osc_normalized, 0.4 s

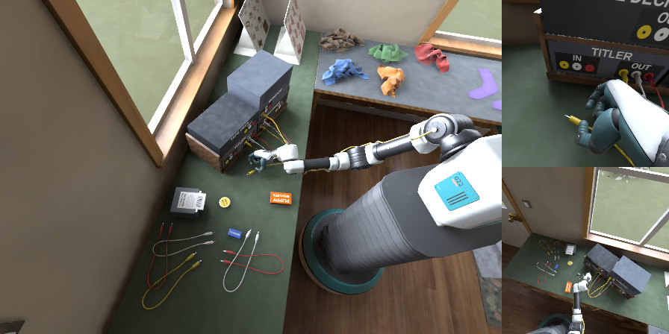R 572 -406 35, 44 24 -87, 48 -88 0, 11, tips 17 29 106, 17 66 108, 7 43 74, -10 40 66, -21 40 59. Base. Camera 730 124 1054, -13 -46 -88, -98 20 3

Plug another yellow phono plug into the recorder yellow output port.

[0.035, 0.019, -0.174, 0.003, 0.005, -0.015, 0.77, 0.000, 0.000, 0.000, 0.000, 0.000, 0.000, 0.000, 0.000, 0.000, 0.000, 0.000, 0.000, 0.000, 0.000, 0.000, 0.000, 0.000, 0.000]
